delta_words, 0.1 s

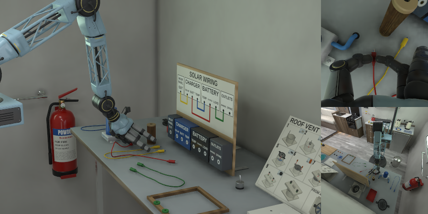R -131 759 2246, 44 81 38, 76 -11 -64, 6, tips 0 -17 159, 30 116 164, 0 12 161, -30 121 160. Camera 780, 0 25 97, 100 0 0

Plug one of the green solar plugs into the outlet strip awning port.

R right 3 down 7 away 2 tipaway 0 close 6t500510494i500505495m500485491r500501499
